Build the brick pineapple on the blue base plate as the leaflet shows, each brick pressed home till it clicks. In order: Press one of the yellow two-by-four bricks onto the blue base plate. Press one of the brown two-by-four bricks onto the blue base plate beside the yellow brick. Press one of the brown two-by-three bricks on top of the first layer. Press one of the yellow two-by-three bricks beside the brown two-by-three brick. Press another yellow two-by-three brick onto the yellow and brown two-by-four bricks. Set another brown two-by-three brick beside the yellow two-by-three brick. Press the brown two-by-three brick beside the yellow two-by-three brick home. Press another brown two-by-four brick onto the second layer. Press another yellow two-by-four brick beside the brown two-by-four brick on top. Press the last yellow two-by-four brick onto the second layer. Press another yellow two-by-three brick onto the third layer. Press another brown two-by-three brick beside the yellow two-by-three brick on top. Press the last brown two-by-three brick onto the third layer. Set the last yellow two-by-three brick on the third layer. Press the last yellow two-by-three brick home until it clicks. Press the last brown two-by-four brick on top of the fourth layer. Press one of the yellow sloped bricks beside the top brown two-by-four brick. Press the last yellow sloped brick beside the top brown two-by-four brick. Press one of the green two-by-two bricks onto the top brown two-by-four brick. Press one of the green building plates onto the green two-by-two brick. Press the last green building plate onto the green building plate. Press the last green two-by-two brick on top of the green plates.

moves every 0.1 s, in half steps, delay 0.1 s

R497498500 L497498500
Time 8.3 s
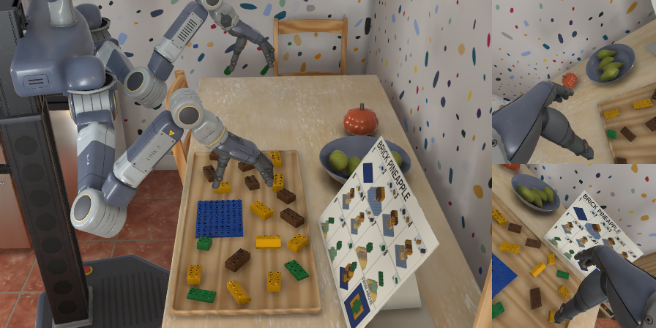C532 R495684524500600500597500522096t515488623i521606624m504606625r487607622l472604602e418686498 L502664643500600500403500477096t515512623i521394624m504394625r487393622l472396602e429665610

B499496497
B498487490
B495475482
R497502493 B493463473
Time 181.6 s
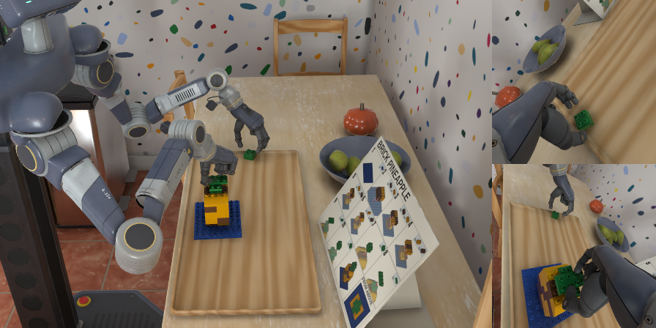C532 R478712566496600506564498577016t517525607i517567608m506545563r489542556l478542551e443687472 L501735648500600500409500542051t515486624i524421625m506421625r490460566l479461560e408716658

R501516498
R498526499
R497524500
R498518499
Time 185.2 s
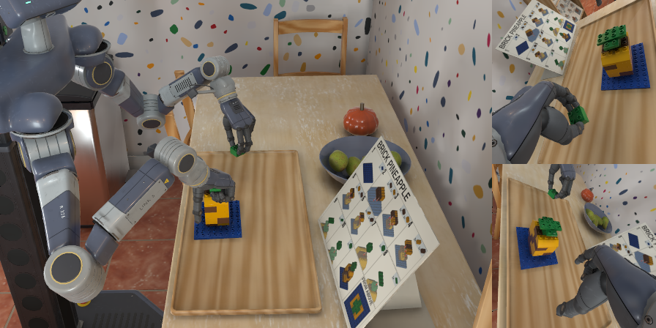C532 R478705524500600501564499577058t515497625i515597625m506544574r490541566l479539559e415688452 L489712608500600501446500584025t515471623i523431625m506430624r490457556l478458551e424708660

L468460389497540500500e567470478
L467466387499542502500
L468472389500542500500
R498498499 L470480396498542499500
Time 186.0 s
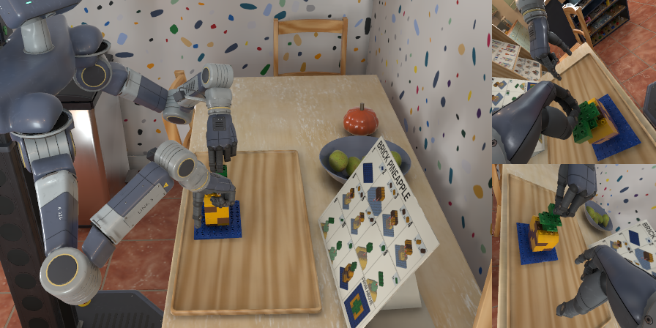C532 R478706523500600500564500577058t515497625i515597625m506544574r490540566l478539560e415688452 L478704568500600500494500600000t517448615i522442622m506445619r490457556l478458550e446698646

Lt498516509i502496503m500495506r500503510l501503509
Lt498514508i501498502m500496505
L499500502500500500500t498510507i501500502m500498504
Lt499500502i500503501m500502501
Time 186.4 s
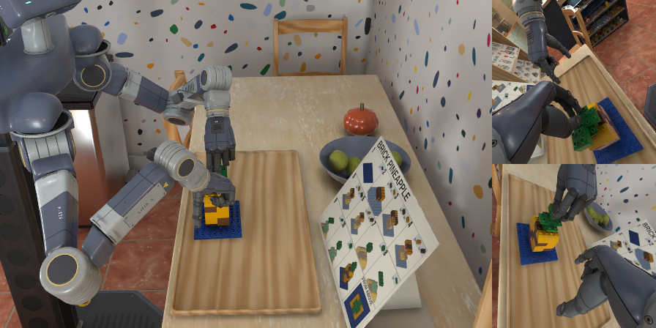C532 R478706523500600500564500577058t515497625i515597625m506544574r490540566l478539560e415688452 L477704566500600500494500600004t515460623i523440625m506442625r490460565l479461558e447698645

Lt500496500i500504500m500504500r500500501
Lt500499500i500502500m500499500
L499490502t500513500i500492500m500490500
L497478500t500522500i500483500m500481500
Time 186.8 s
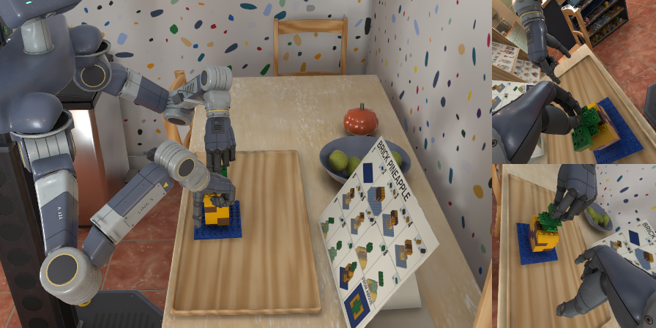C532 R478706523500600500564500577058t515497625i515597625m506544574r490540566l478539560e415688452 L477703566500600500495500600005t515461625i524442626m506441625r490460566l479461559e447698645

L498478503500488500500t500525500i500479500m500479500
L499486504500470500500
L501490508500454500500
L502490511500444500500
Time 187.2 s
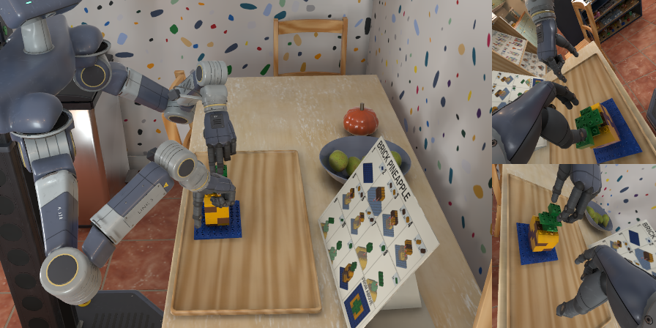C532 R478706523500600500564500577058t515497625i515597625m506544574r490540566l478539560e415688452 L478700567500600500475500597049t515485625i524421626m506421625r490460566l479461559e447697645

L502492511498440499500
L502494511498440499500
L504496512500440500500
L504498512502440501500e507494493
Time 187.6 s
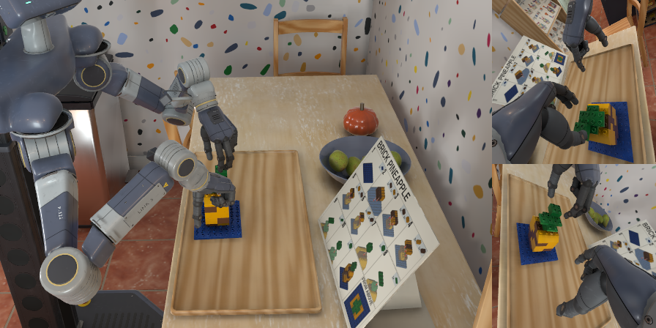C532 R478706523500600500564500577058t515497625i515597625m506544574r490540566l478539560e415688452 L479699569500600500439501579051t515486625i524421626m506420625r490460566l479461559e446699646

L504500512500440500500e510494490
L502502511500440500500e513496482
L502504511500440500500e514496476
L503506510500440500500e515494472
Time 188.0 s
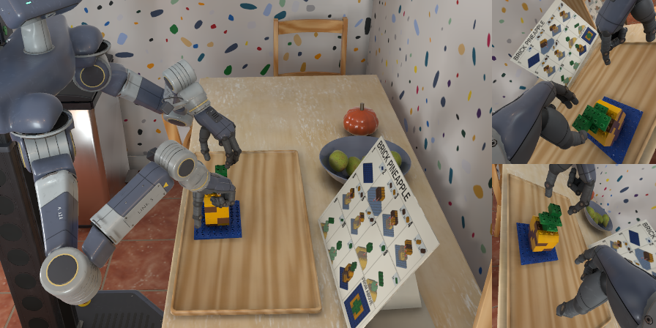C532 R478706523500600500564500577058t515497625i515597625m506544574r490540566l478539560e415688452 L480699572500600500408500539051t515486625i524421626m506420625r490460566l479461559e448698642

L503506510500444500500
L503506510500448500500e516488474
L501508508502460501500e519476494
L500508507502474501500e519466508
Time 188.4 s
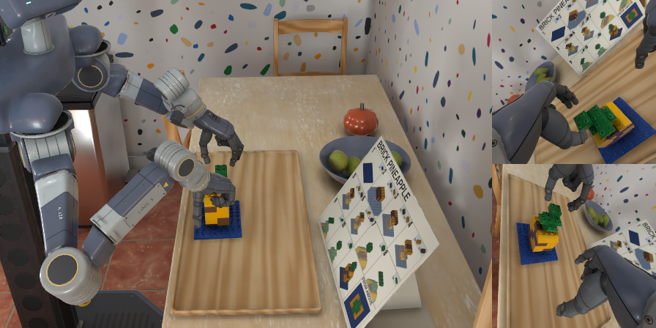C532 R478706523500600500564500577058t515497625i515597625m506544574r490540566l478539560e415688452 L481701573500600499400500504051t515486625i524421626m506420625r490460566l479461559e451697637

L498506506500486500500e512476511
hold
hold
hold
hold
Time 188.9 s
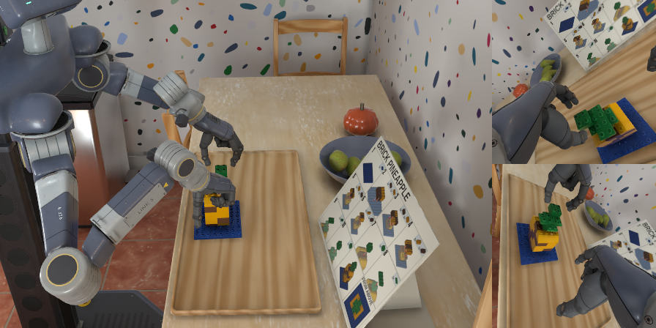C532 R478706523500600500564500577058t515497625i515597625m506544574r490540566l478539560e415688452 L481702574500600500400500495051t515486625i524421626m506420625r490460566l479461559e453692639

hold
hold
L499500504
hold
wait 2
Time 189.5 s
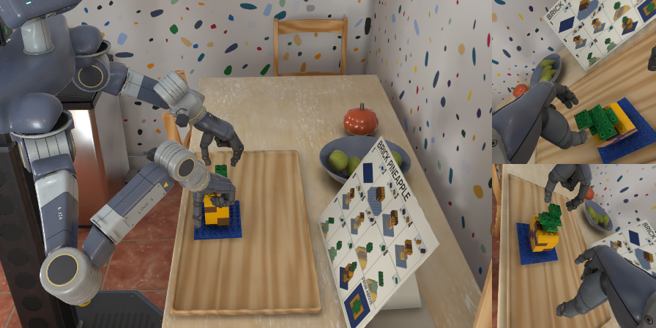C532 R478706523500600500564500577058t515497625i515597625m506544574r490540566l478539560e415688452 L481702574500600500400500496051t515486625i524421626m506420625r490460566l479461559e453692639

L496506495516500499500t500494500i500505500m500505500e527448504
L496516492529500501500e546408501
L498520496522500501500t500494500i500506500m500505500e530430502
L499522502t500495500i500506500m500505500e507476507
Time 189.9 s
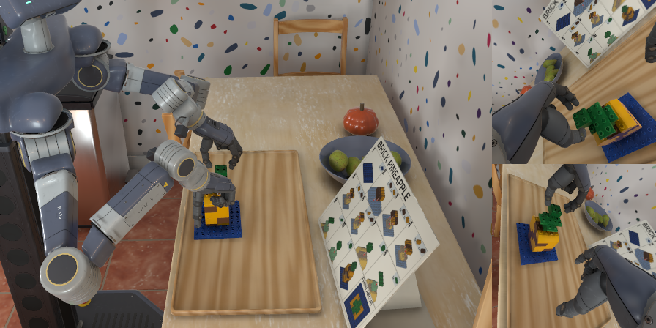C532 R478706523500600500564500577058t515497625i515597625m506544574r490540566l478539560e415688452 L481704573500599513400500496041t515481625i524425626m506425625r490460566l479461559e458682639

L498516503t500496500i500506500m500505500e500490510
L498510503t500495500i500506500m500505500e501490508
Lt500495500i500506500m500505501e501492506
Lt500495499i500501499m500505500
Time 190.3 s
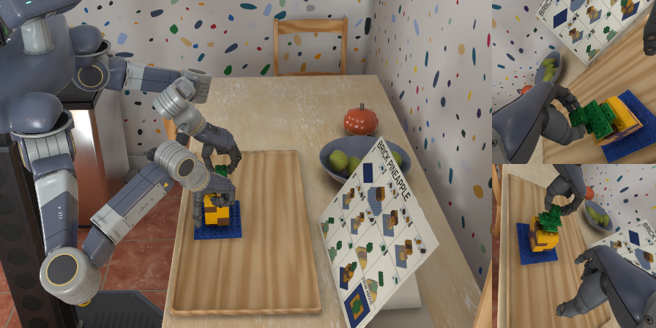C532 R478706523500600500564500577058t515497625i515597625m506544574r490540566l478539560e415688452 L481708574500599514400501496029t515476625i524432626m506431626r490460566l479461559e459678641

Lt500493499i499505499m500503499
Lt502478493i498513496m500509495r500500498l500499498
Lt504465486i498520494m499516493r500500497l501500497
Lt505461482i498522492m499518492r500500497l501500497
Li497523492m499519492r500500497l501500497
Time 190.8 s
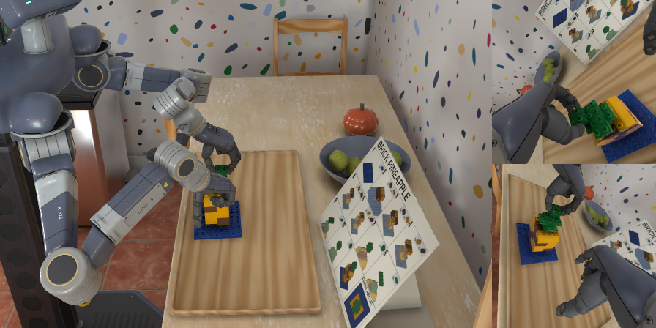C532 R478706523500600500564500577058t515497625i515597625m506544574r490540566l478539560e415688452 L481708574500599514400500496026t515473624i524432626m506432625r490460564l479461558e459678641

Lr500500497
L498498503493500500500r500500497l500500498e495500514
L498498506486500500500r500500497l500500498e489500529
L499496509481498499500e486500537
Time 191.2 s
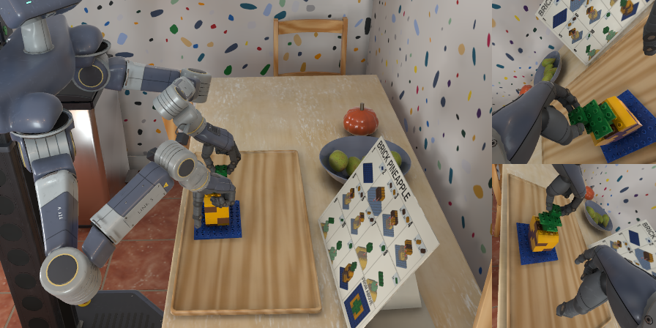C532 R478706523500600500564500577058t515497625i515597625m506544574r490540566l478539560e415688452 L481708574500599510400500496025t515473624i523432626m506432625r490460560l479461554e458678644

L497494508484498498500r500499497l500499498e489498536
L497492505490500500500
L499492502
L499496502
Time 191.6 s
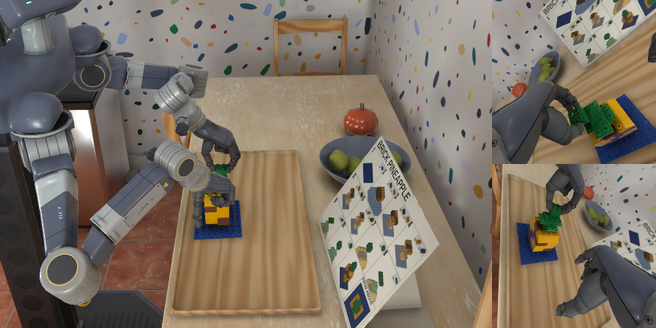C532 R478706523500600500564500577058t515497625i515597625m506544574r490540566l478539560e415688452 L481707574500600501400500495025t515473624i523433626m506432625r490459557l479460552e457677648

Lr500499499l500499499
hold
hold
L499486502t504462483r499498499l500499500e507474505
L497474498e513456502
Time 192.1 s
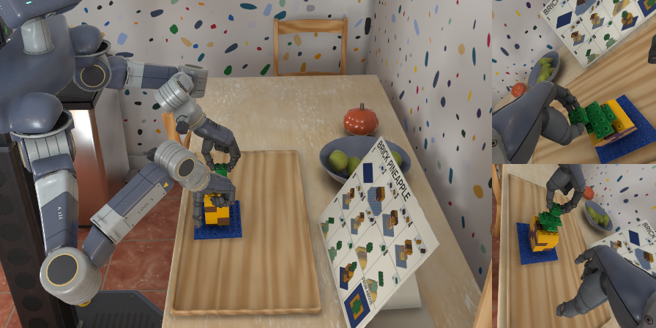C532 R478706523500600500564500577058t515497625i515597625m506544574r490540566l478539560e415688452 L481707574500600501400500495025t515473624i523432626m506432625r490459556l478459551e457677648

L488478479e520452482
L482490460498500499500e523456467
L483500461e519460469
L487506474e513466475
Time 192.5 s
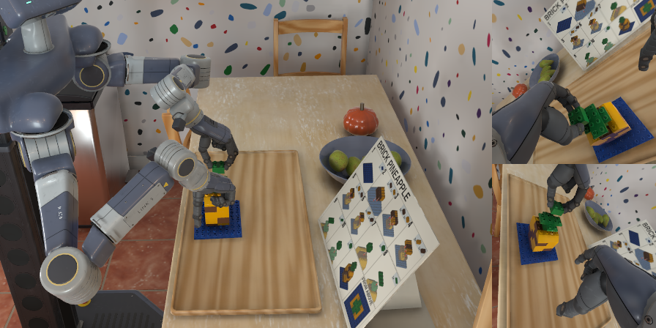C532 R478706523500600500564500577058t515497625i515597625m506544574r490540566l478539560e415688452 L479703570500600500400500495025t515473624i523433626m506432625r490457556l478458551e461667645

L492506487e506482487
hold
hold
hold
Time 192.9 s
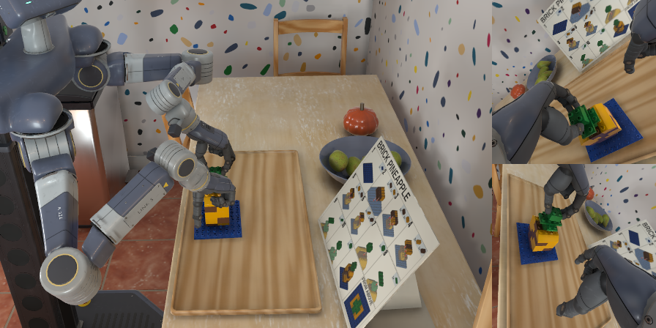C532 R478706523500600500564500577058t515497625i515597625m506544574r490540566l478539560e415688452 L477704566500600500400500495025t515473624i523433626m506432625r490457556l478458551e463663641

L497508505498500499500
L497516505498500496500
L496512502
L497504498
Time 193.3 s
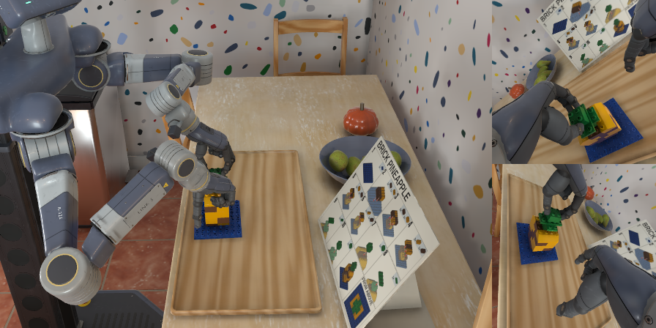C532 R478706523500600500564500577058t515497625i515597625m506544574r490540566l478539560e415688452 L477706566502600499400501495025t515473624i523433626m506432625r490457556l478458551e462664642

L499502502
L501504506
L499514504
L498522503
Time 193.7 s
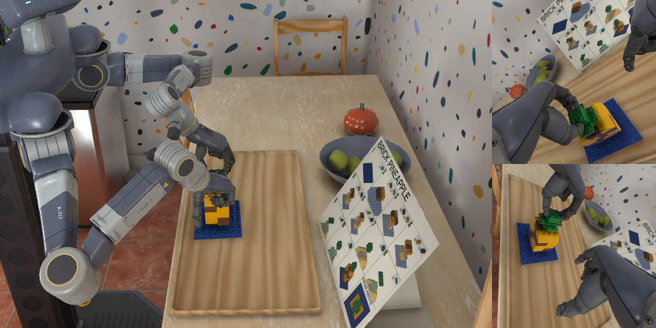C532 R478706523500600500564500577058t515497625i515597625m506544574r490540566l478539560e415688452 L477706566502600499400502495025t514473624i523433626m506432625r490457556l478458551e462665643

L499520502
L498516503
L498510503
L498502503
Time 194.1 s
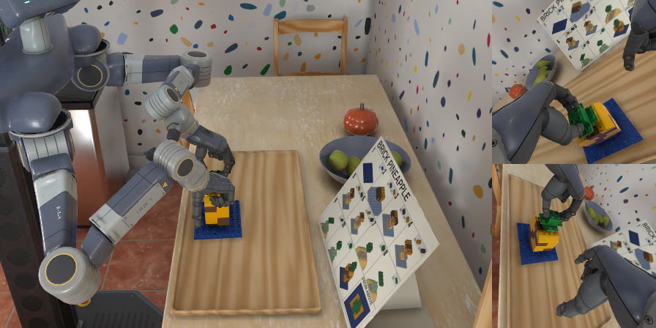C532 R477706523500600500564500577058t515497625i515597625m506544574r490540566l478539560e415688452 L477707566503600499400503495025t514473624i523433626m506432625r490457556l478458551e462666643

hold
hold
hold
L499502502t502479494i499512497m500510497
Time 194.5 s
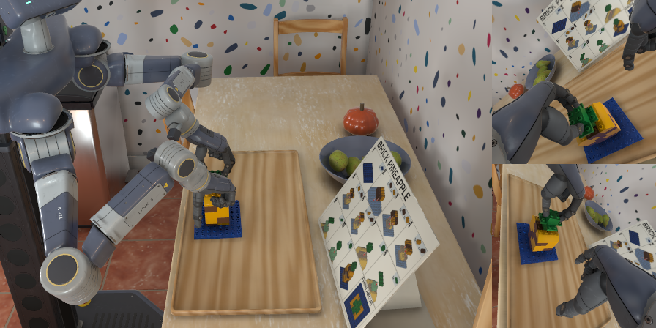C532 R478706523500600500564500577058t515497625i515597625m506544574r490540566l478539560e415688452 L477707566502600499400502495025t514473624i523433626m506432625r490457556l478458551e462666642

L499500502t500501500i500501500m500501500
Lt500501500i500499500m500499500
L496498502t500502500i500497500m500497500
L496480502t500502500i500496500m500496500e503482500
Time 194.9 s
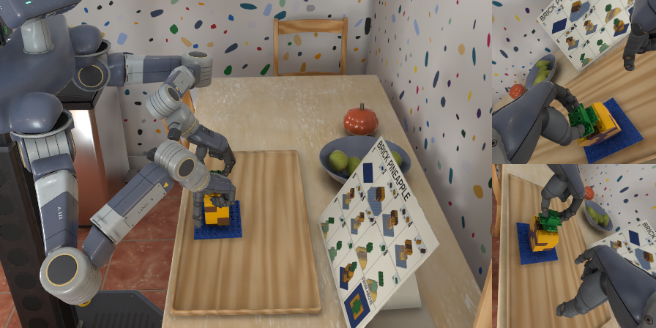C532 R478706523500600500564500577058t515497625i515597625m506544574r490540566l478539560e415688452 L477707566502600499400502495029t514476624i523431626m506431625r490457556l478458551e462665642

L498462506t500508500i500493500m500492500r500501502l500501501
L498462530t500515500i500486500m500485500r501503503l501502505
L497474559500502500500t501521500i500480499m500479500r500501505l500501503
L497482584t501520500i500481499m500480500r500501503l501502505
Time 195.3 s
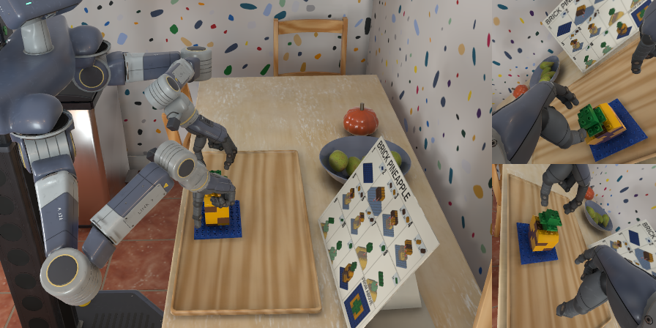C532 R478706523500600500564500577058t515497625i515597625m506544574r490540566l478539560e415688452 L477701571502600499400502495053t514486624i524419626m506418625r490459558l478460554e462662645

L497486598500504503500m500489500r500500502l501501504e444500597
L496490603i500495500r500500502e428500609
L497496601r500500502l500500502e418508603
L498502594502502501500r500500502e413516588
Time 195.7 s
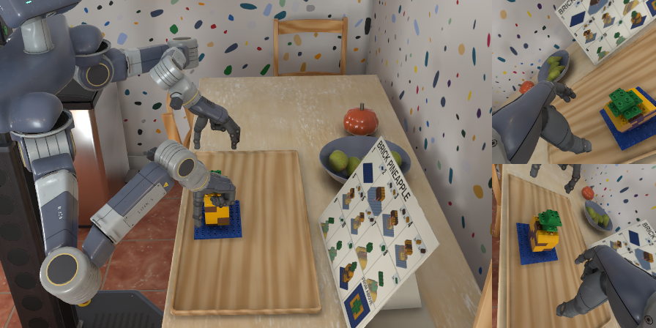C532 R478706523500600500564500577058t515497625i515597625m506544574r490540566l478539560e415688452 L477698594501600499400501498085t515503624i524403625m506403625r490459562l479461558e445663671

L499506582r500500502l500500501e417518569
L499508560500502500500r500500502e432514548
L498508540500502500500r500500502
L498504520
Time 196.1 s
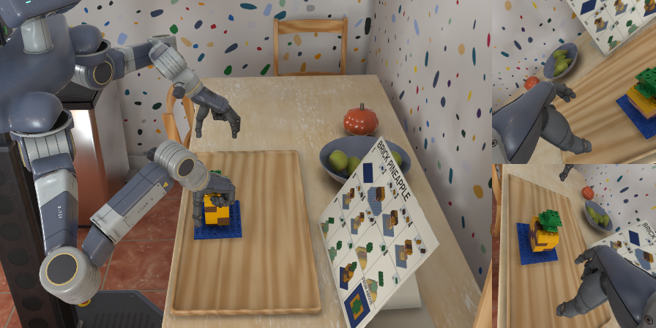C532 R478706523500600500564500577058t515497625i515597625m506544574r490540566l478539560e414688452 L477700607500600499400500499085t515503624i524403625m506403625r490459565l478461559e433666681

hold
hold
hold
hold
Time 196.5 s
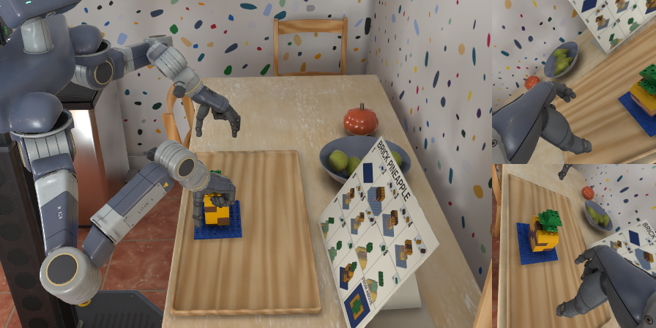C532 R478706523500600500564500577058t515497625i515597625m506544574r490540566l478539560e415688452 L477700609500600500400500499085t515503624i524403625m506403625r490459565l478461559e429666683

hold
hold
hold
hold
